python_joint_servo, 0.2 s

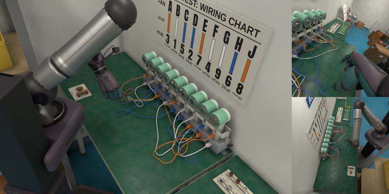R joints 54 54 57 125 103 -85 18, 343 -156 159, 17 -19 -97, -74 -67 0, 49, tips 15 3 124, 15 90 126, 7 43 74, -10 41 66, -22 39 59. Torso joints 779. Base. Camera -459 -472 901, 73 17 -66, 24 -97 1
arm.servo_j([0.940, 0.944, 0.998, 2.179, 1.799, -1.487, 0.307])
arm.gripper.move(0.049)
arm.move_thumb(0.015, 0.003, 0.124)
arm.move_index(0.015, 0.090, 0.126)
arm.move_middle(0.007, 0.043, 0.074)
arm.move_ring(-0.010, 0.041, 0.066)
arm.move_little(-0.022, 0.039, 0.059)
torso.move(0.779)
base.move(0.000, 0.000, 0.000)

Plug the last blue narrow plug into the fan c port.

finish()
